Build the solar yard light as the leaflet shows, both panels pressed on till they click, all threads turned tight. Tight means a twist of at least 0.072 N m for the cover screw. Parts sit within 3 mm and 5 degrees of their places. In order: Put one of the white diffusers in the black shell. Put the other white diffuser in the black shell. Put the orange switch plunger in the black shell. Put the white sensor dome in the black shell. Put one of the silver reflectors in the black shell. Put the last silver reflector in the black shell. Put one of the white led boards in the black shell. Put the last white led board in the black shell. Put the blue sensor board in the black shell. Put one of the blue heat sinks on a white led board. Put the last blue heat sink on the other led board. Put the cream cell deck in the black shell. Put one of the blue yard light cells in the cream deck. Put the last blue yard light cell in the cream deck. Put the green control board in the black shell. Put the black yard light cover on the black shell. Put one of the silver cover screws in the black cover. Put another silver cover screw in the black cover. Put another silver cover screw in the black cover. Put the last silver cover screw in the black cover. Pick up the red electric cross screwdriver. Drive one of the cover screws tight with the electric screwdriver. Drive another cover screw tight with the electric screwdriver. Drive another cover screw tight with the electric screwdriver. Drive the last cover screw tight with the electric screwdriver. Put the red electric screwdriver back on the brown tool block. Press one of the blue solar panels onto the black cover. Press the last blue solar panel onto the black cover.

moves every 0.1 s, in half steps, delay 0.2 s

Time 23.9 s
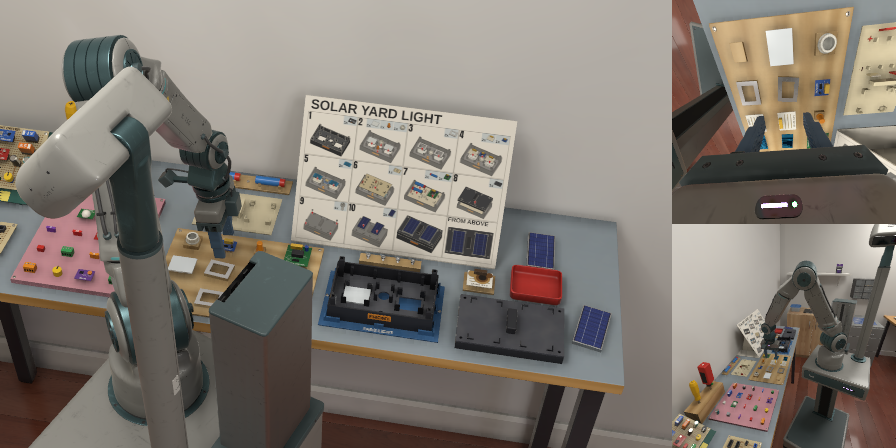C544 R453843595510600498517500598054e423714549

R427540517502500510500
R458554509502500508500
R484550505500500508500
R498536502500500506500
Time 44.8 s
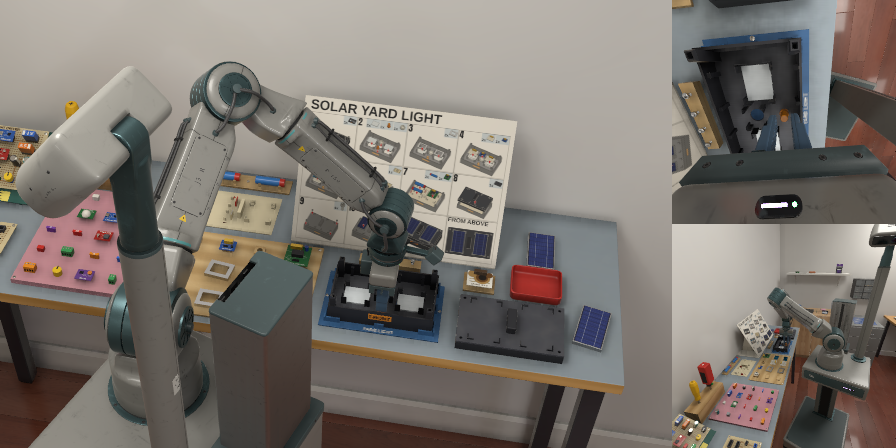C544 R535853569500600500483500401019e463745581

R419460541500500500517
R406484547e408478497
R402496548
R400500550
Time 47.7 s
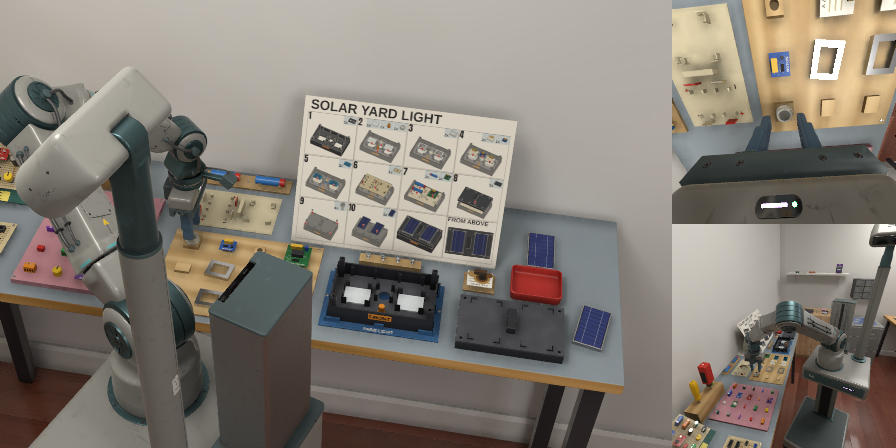C544 R440859617500600500483500401036e387748568

R500512500
hold
hold
R500500500500500500482
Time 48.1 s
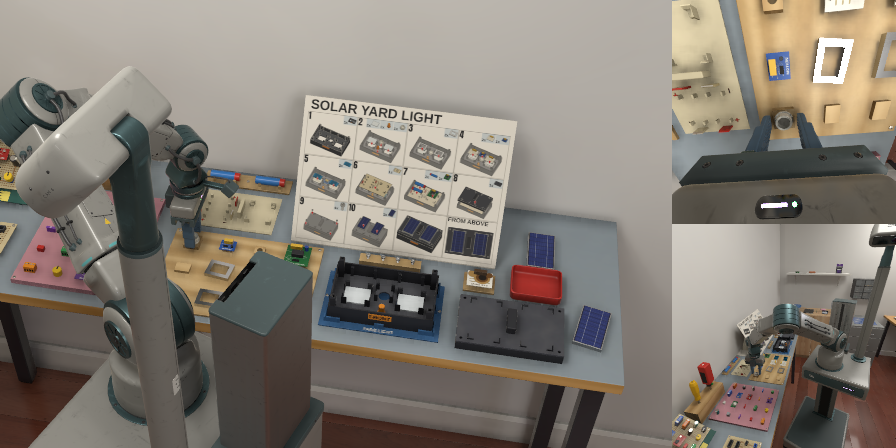C544 R440862616500600500483500401036e388750569

hold
hold
hold
R500498500
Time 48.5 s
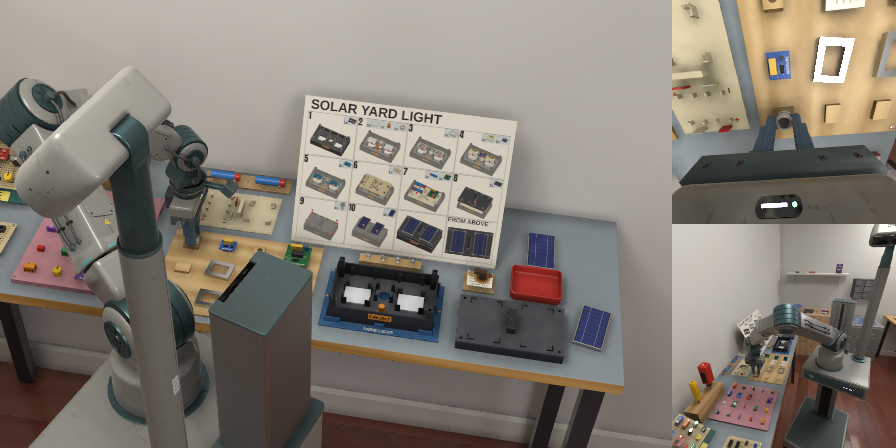C544 R440862616500600500483500401023e388750569

R500484500500500500495
R500464500
R506436498e499468474
R516418493e503460470
R545428482e521460483
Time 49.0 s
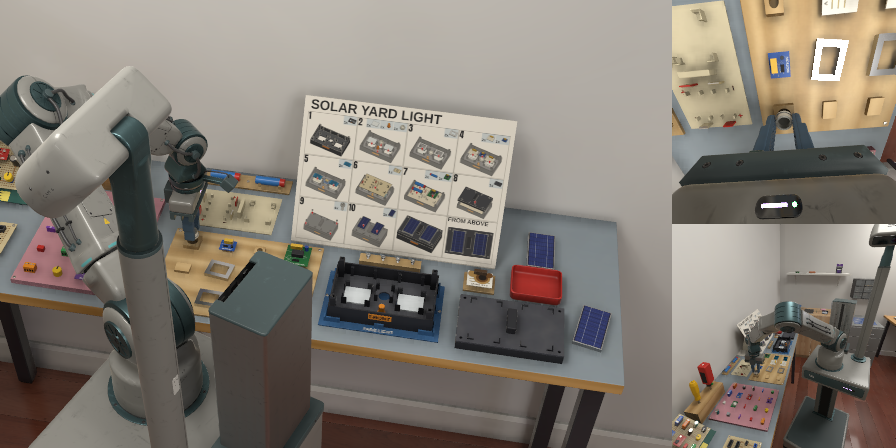C544 R441852616500600500483501401023e388746566

R577452469e540468503
R599478462
R603494462
R605500460
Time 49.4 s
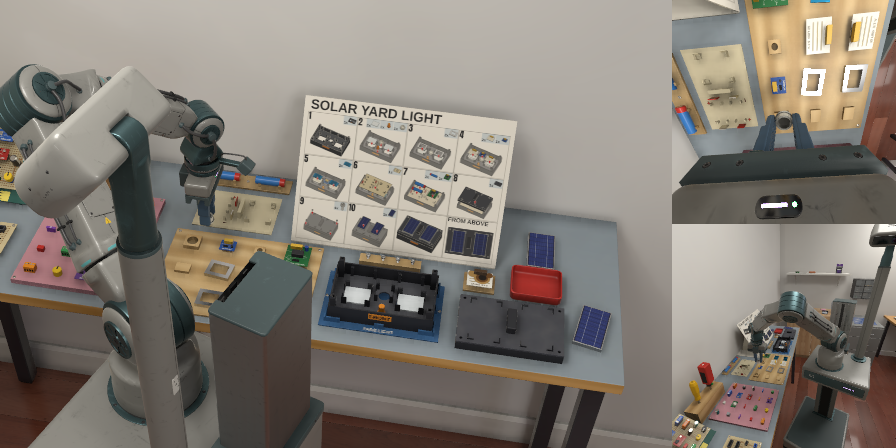C544 R455843611500600500483500401023e395738565

R605500460e567496534
R605500460e569500534
R605500462e573502531
R605500462e577504529
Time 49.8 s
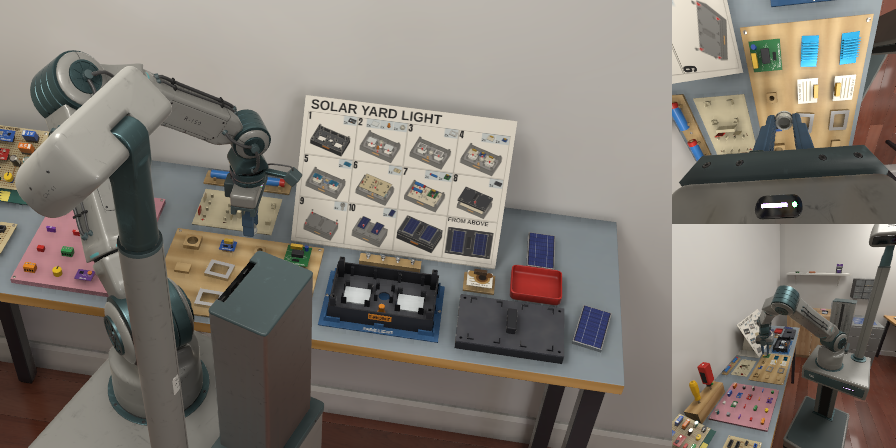C544 R476843603500600500483500401023e409737572

R605500460e581506527
R605500460500500500500e583508525
R605500460e585510521
R605500460e587512519
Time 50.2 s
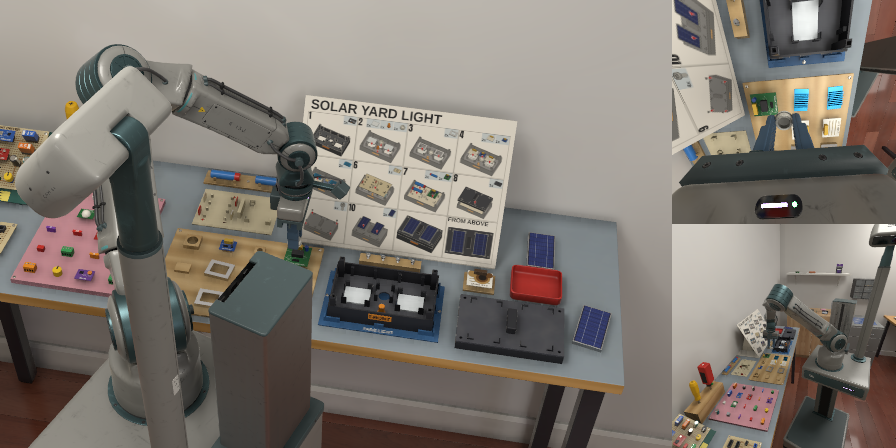C544 R501844594500600500483500401023e426738578

R605498462e587514515
R605500462e588518511
R603504460e588522507
R593520465e584528507
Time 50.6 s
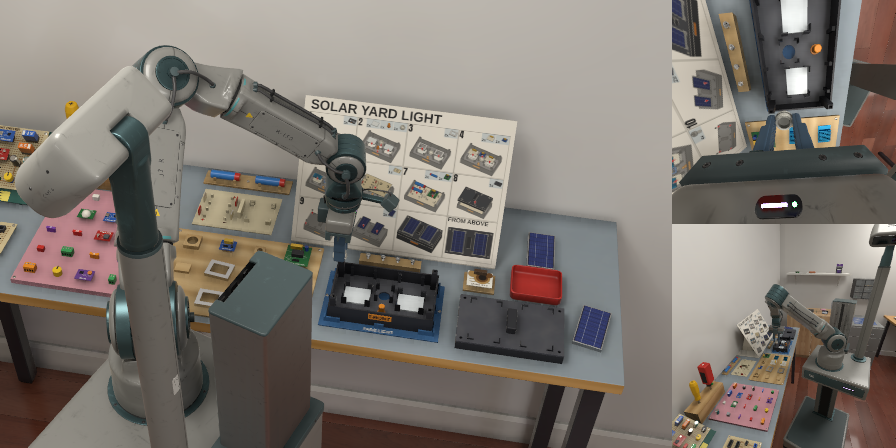C544 R521844587500600500483500401023e444741581

R577538471e576536509
R547552482
R522556491
R504544498
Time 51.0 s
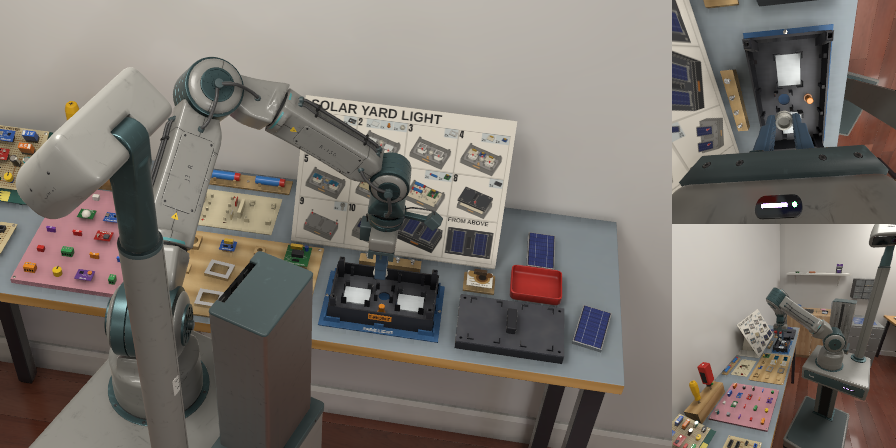C544 R537851581499600500483500401023e460748583

R500530500
hold
R500504500
R500500500
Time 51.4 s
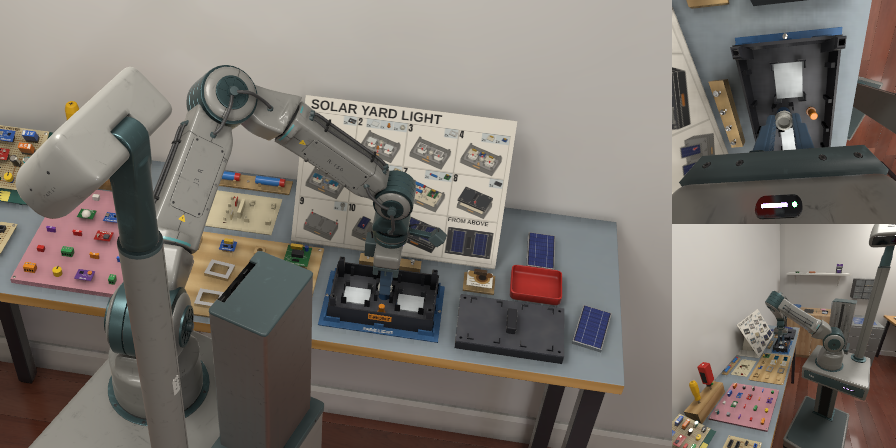C544 R537857580500600500483500401023e463751584

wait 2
R500504500500502500500
R500506502
R500510502
R500510500
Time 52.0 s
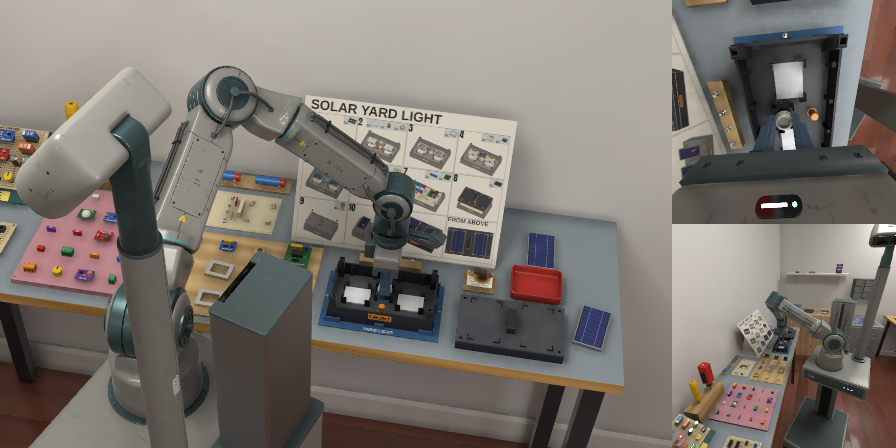C544 R537858581500600500482500402023e463752585

R500512498
R500512500
R498512500
R498512500
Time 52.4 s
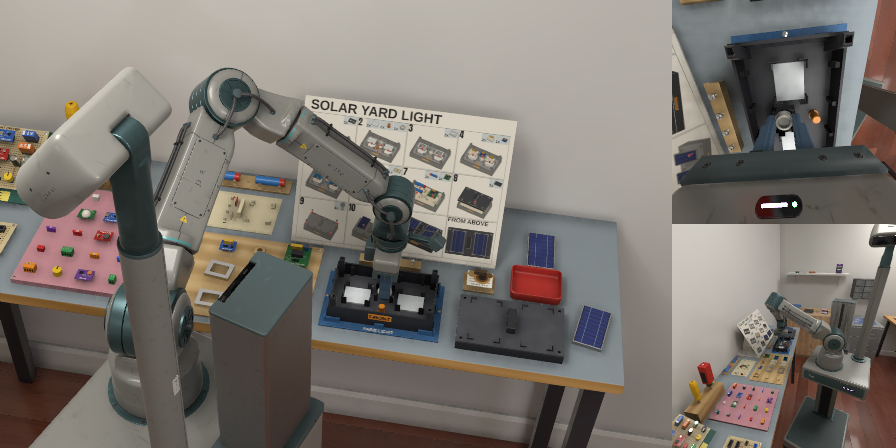C544 R537861581500600500482500402023e464753585

R500512500
R500508500
hold
hold
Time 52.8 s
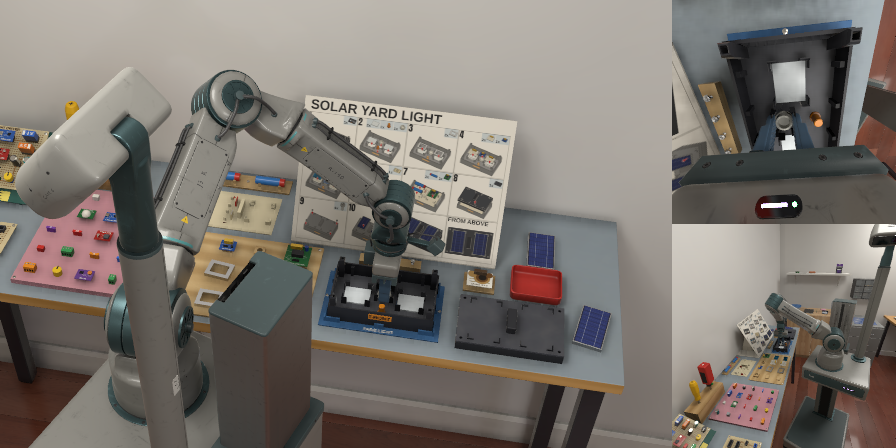C544 R537863581500600500482500402023e465754585

R500500500
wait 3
R500500500500500500510
R500500500500500500509
hold
hold
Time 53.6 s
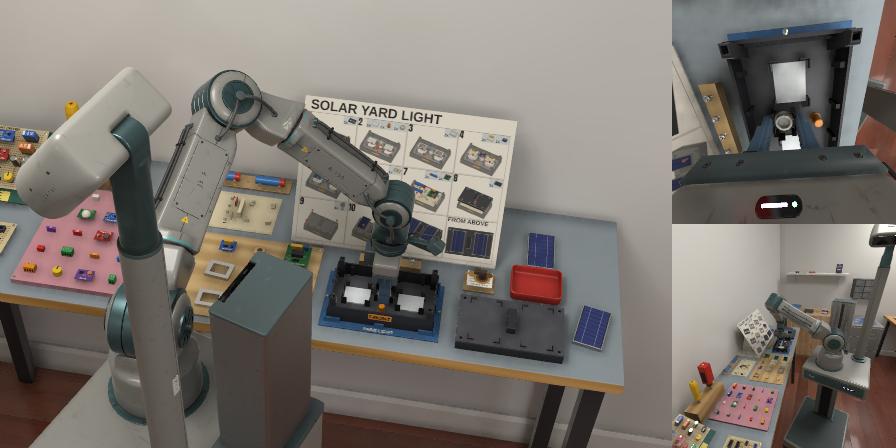C544 R537863581500600500482500402032e465754585

R500496500
R500482500
R498460500
R492430500
R480414503
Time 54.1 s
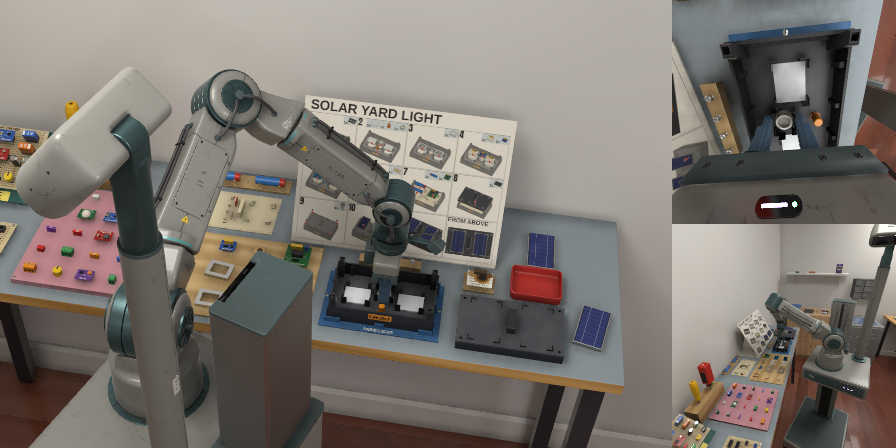C544 R537860581500600500482500402032e463752585

R446428510500502500500
R415454519500504500522e414458489
R393478524500504500500e402470491
R387494524500504500500
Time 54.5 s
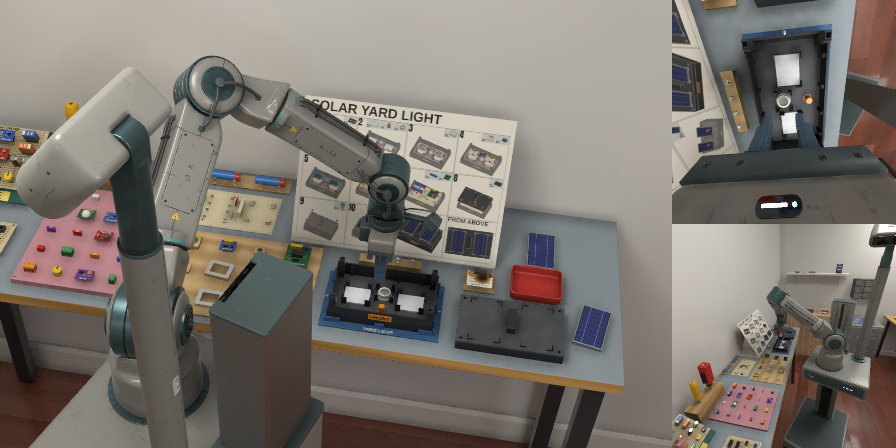C544 R527844583500600500481500402046e451741581

R387502522498506502500
R387500522
R387500522500504500500
R385500522500506500500e405486469
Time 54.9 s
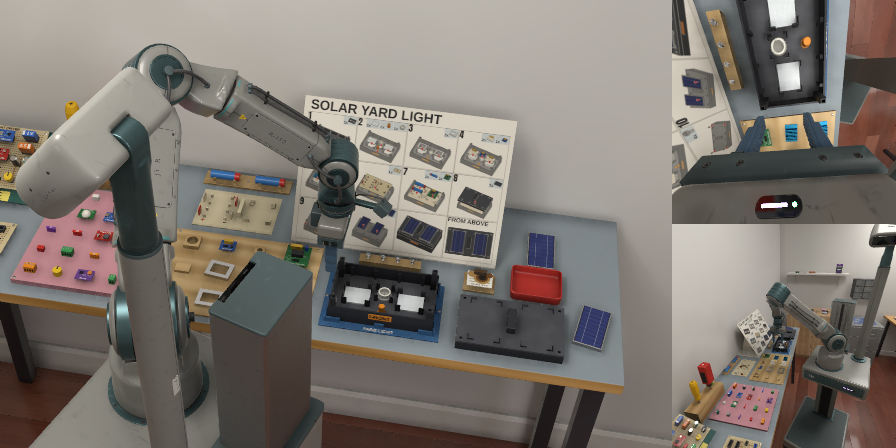C544 R503844588500600500478500403054e431736577

R387500522e405494469
R387500524500504502500
R387500524500506502500
R389504522500506500500
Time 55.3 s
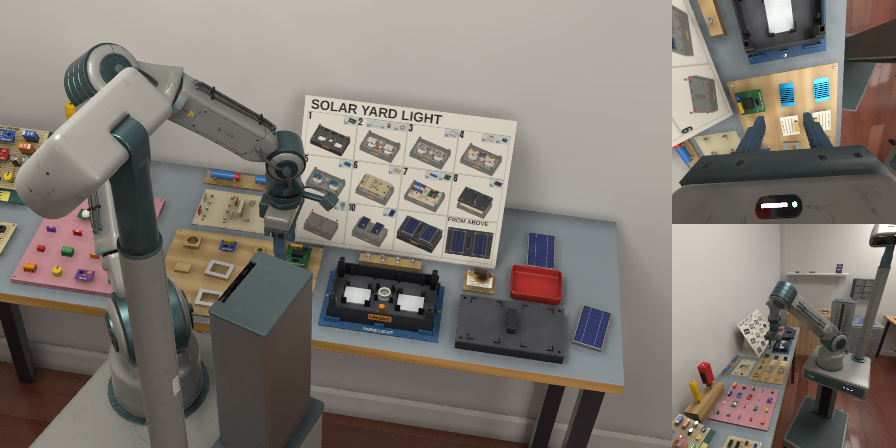C544 R482844592500600500475500403054e411734570

R399522520500504500500
R417542517500504500500e444526490
R448556512
R476560505500504500500
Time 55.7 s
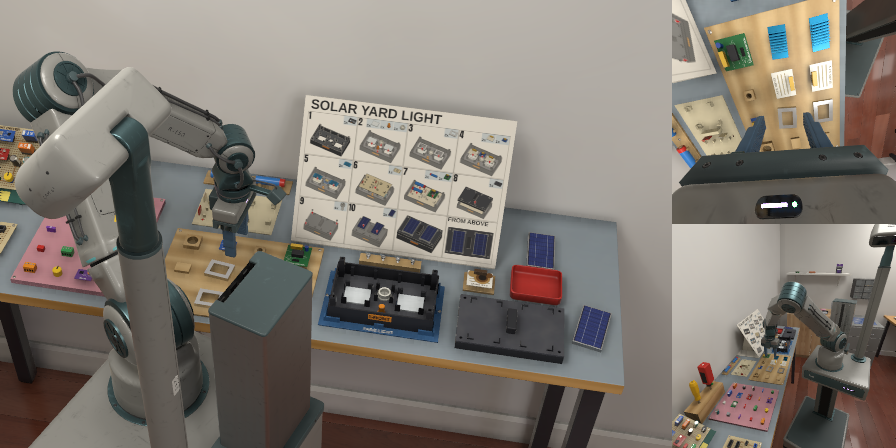C544 R460846596500600500471500404054e397735564

R496546500
R500530500
R500514500500500502500
hold
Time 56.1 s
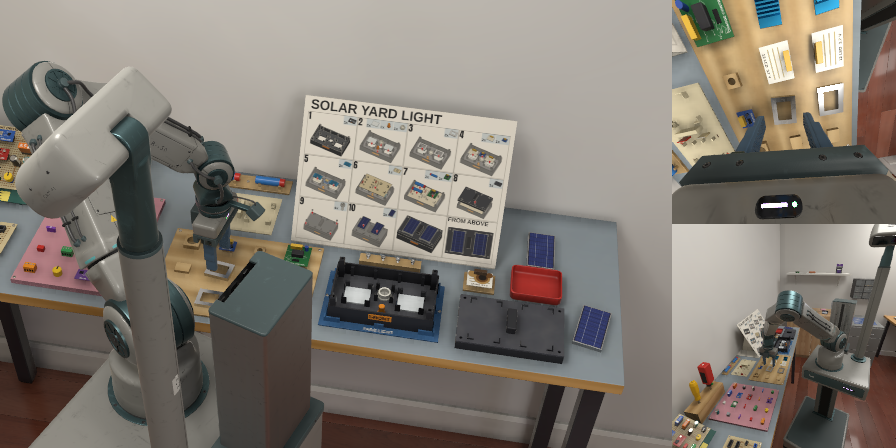C544 R455857597500600500469500405054e396741568

hold
hold
R500510498
R502522498500498500500
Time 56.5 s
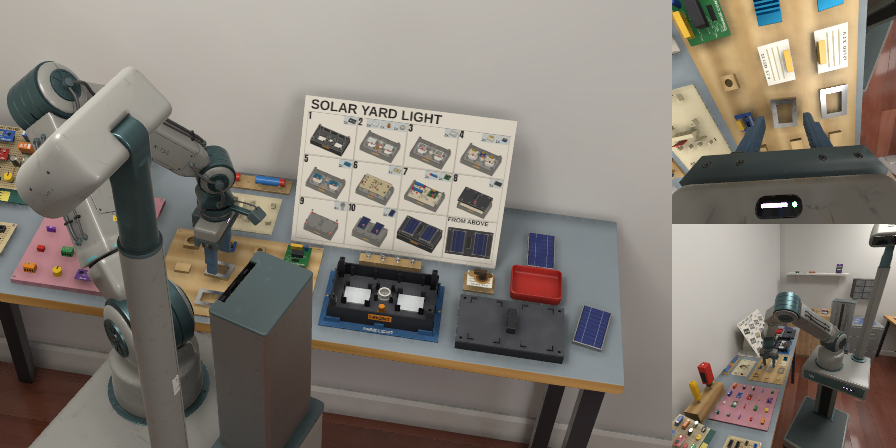C544 R455858597500600500469500405054e396741569

R502530498
R502528500
R500520500
R500512500
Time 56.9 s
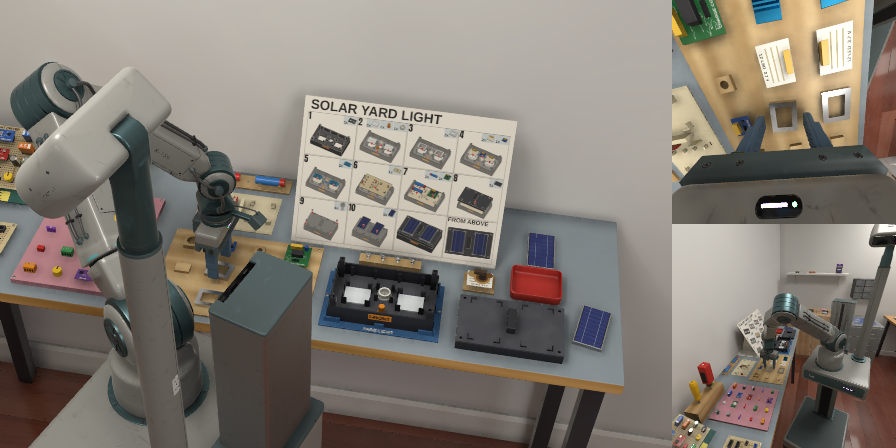C544 R456864597500600500470500405054e397744572

hold
hold
hold
R500500500500500500480
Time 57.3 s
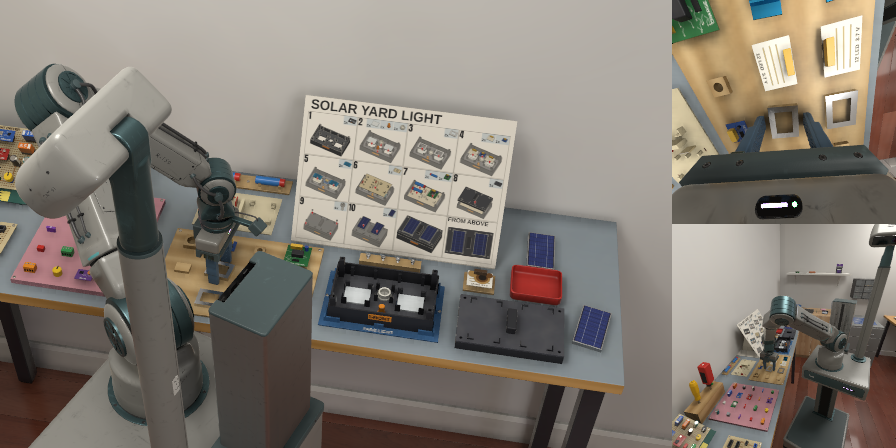C544 R456865597500600500470500405054e398745573

hold
hold
hold
R500490500
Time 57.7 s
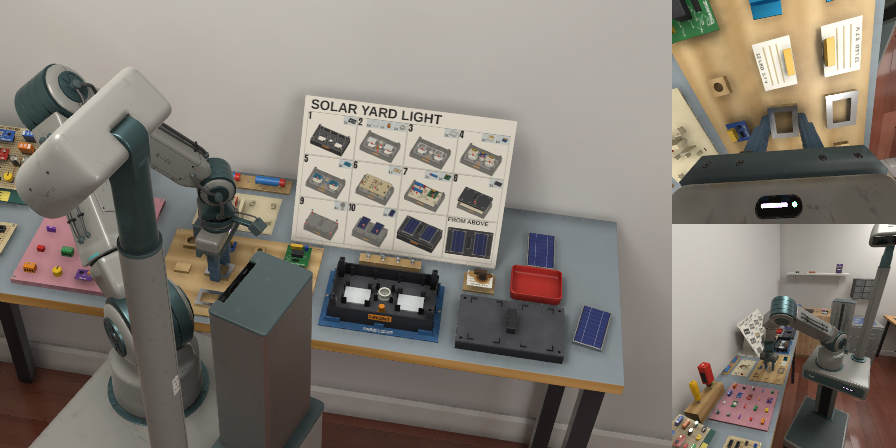C544 R456865597500600500470500405039e398745573

R500472500
R500446498e489470468
R504418498e486456452
R524412493
R556424486500498500500
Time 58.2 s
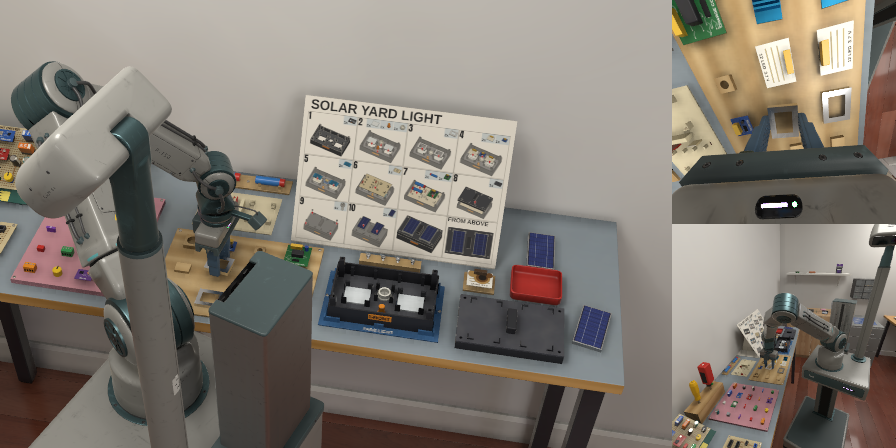C544 R456857597500600500470500405039e396739566

R587452479500496500500
R605478474498494500500
R613496472498494500500e578502543
R613500472500494498500e582508543
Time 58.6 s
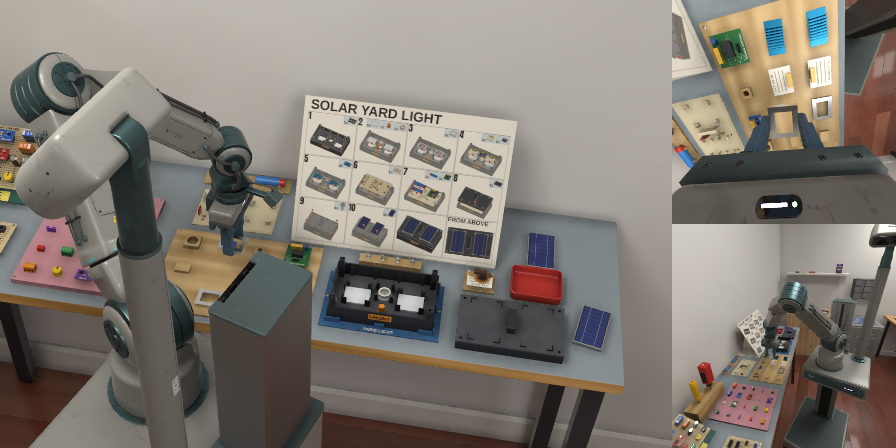C544 R469844594500600500472500404039e406732566

R613500472502494498500e585508539
R613500472
R613500472500494500500
R613500472500494500500
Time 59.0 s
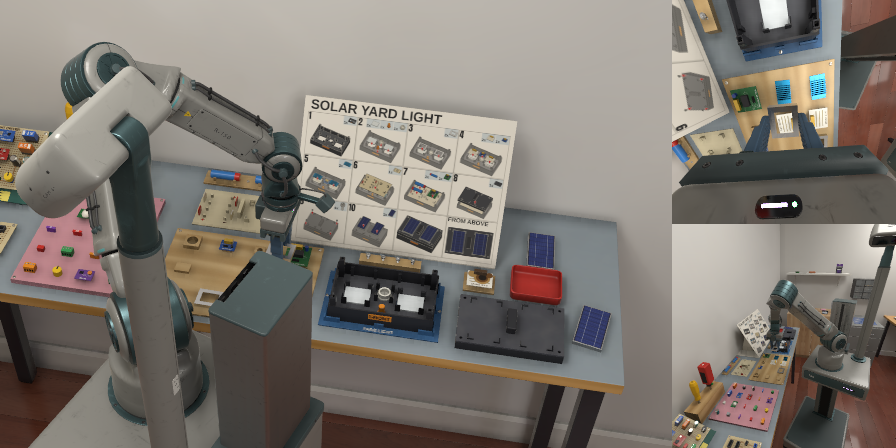C544 R493843588500600500476500403039e425734575

R609508472500494498500
R599524474500494498500e589534523
R575542481e573540523
R542556491500496500500e553540522
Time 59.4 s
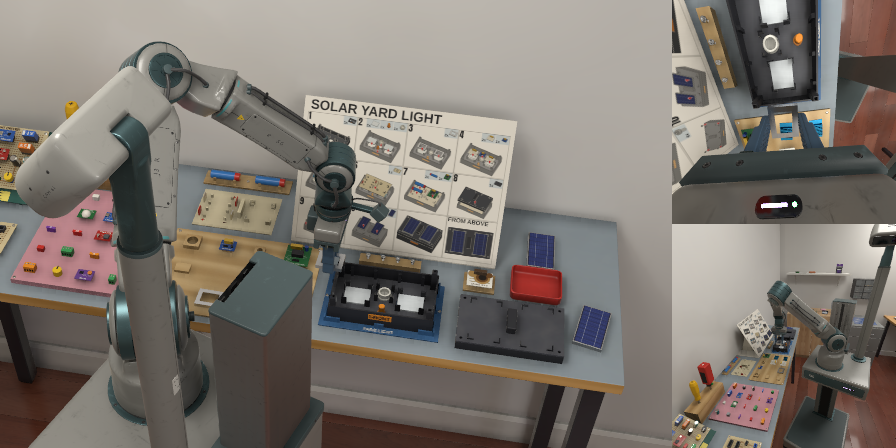C544 R516845582500600500480500402039e445738579

R516554497
R502540500
R500524500
hold
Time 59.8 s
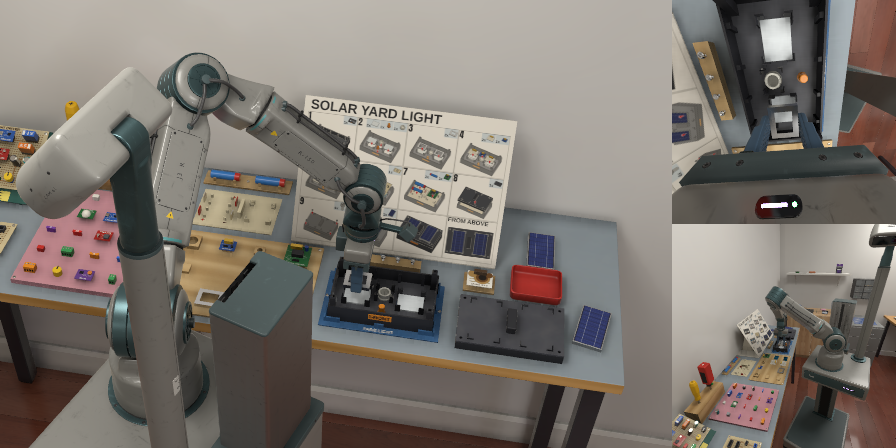C544 R524856580500600500482500402039e453745583

R500502498500498500500
hold
hold
R500502500
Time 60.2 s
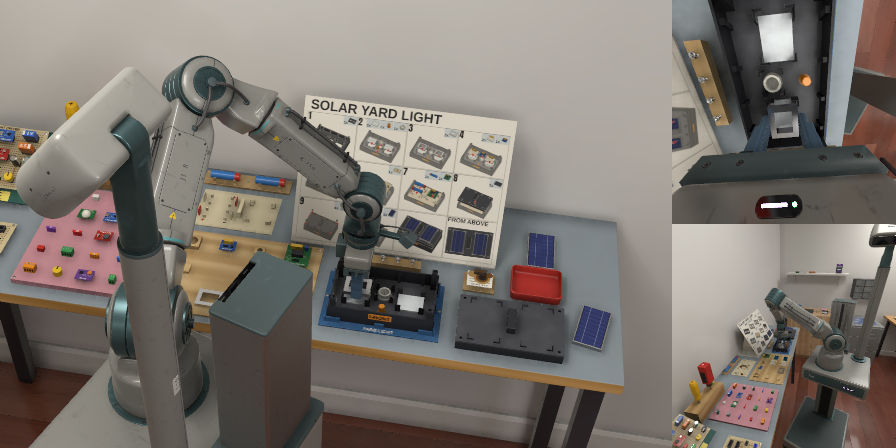C544 R524858580500600500483500401039e453746583

R498504500
R498508500
R500510500
R500512500
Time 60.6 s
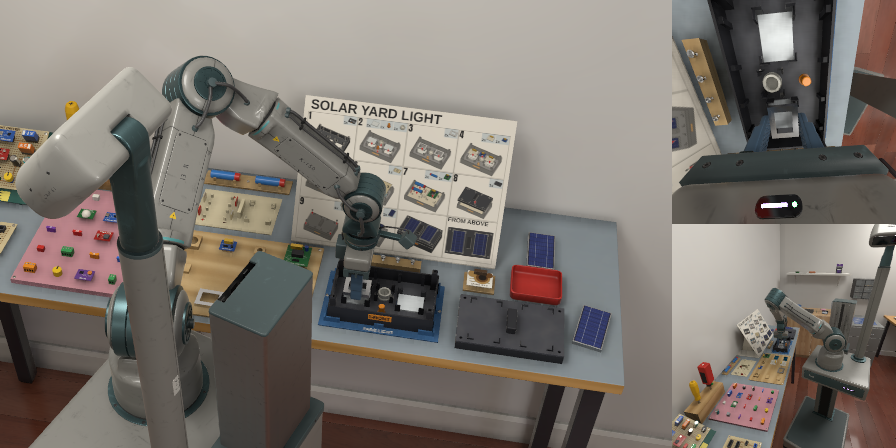C544 R524859580500600500483500401039e454746584

R500512500
R500512500
R500510500
R500510500
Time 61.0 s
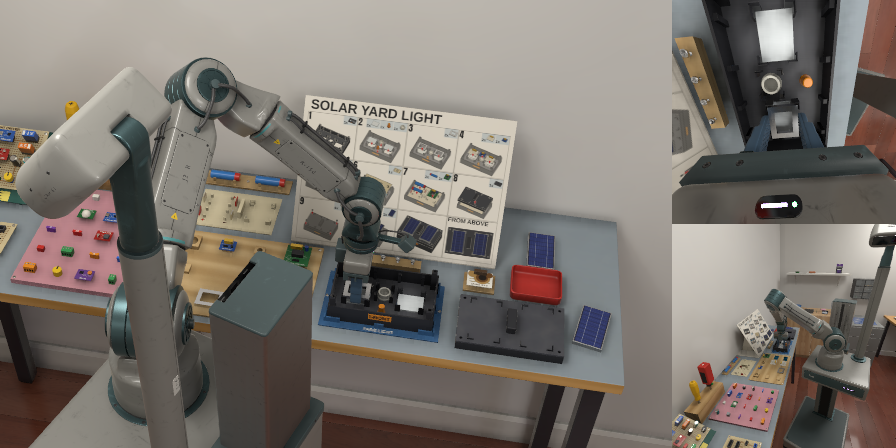C544 R524861580500600500483500401039e455748584

R500508498
hold
hold
R500500500500500500510
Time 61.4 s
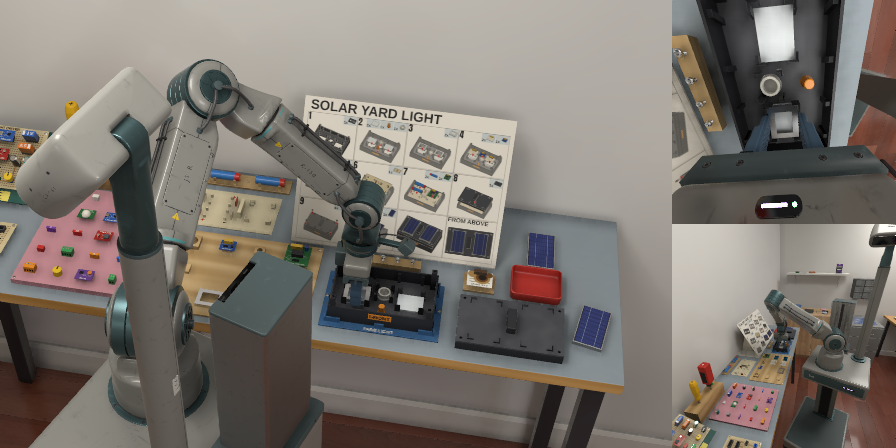C544 R524863580500600500483500401039e455748585

R500500500500500500509
hold
hold
R500496500
R500480500
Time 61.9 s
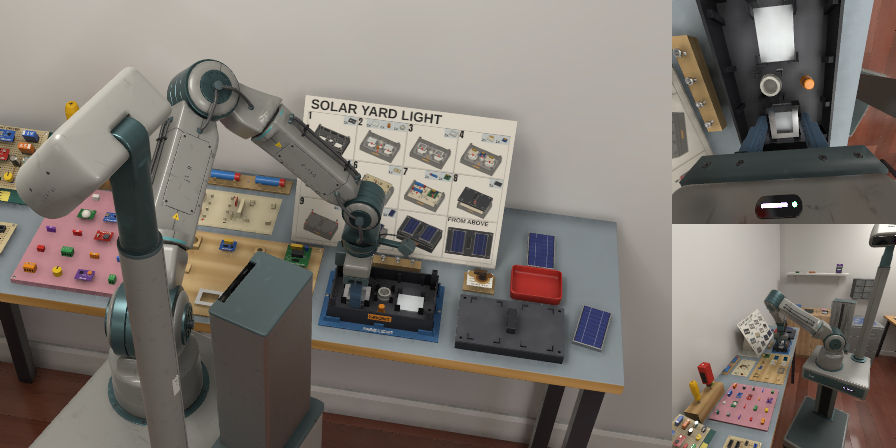C544 R524863580500600500483500401048e455748585

R498458500
R492430498
R478416499e451452474
R446428498e429450471
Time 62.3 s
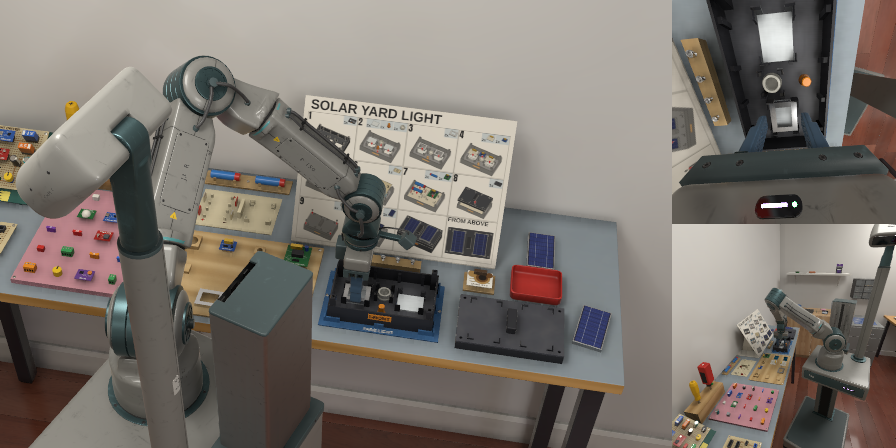C544 R523854580500600500483500401048e452743582

R410454497500500500506e413452469
R390480498
R384494496
R384500496498502500500
